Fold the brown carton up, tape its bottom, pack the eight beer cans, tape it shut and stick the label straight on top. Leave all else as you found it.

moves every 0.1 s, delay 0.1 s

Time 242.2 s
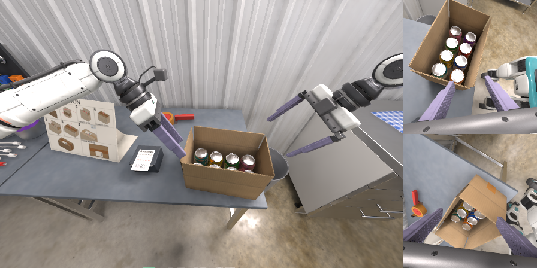C546 R564585327451586513523528407128e631535251 L482585315549586487523472407072e390543282 E500546

R501500499 L501500500
R502500499
L501500500
hold
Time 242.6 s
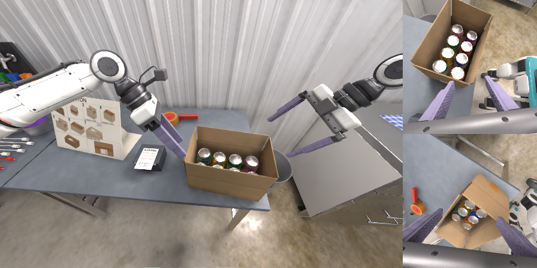C546 R565585327451586513523528407128e631535251 L482585315549586486523472407072e389543282 E500546

hold
R504500509
R507500517
R505501513
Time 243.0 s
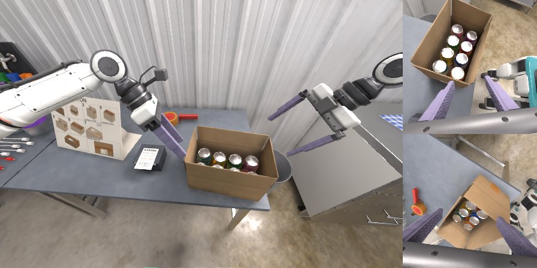C546 R566585331451586513523528407128e630535254 L482585315549586487523472407072e389543282 E500546

hold
hold
hold
L500500500500500500540
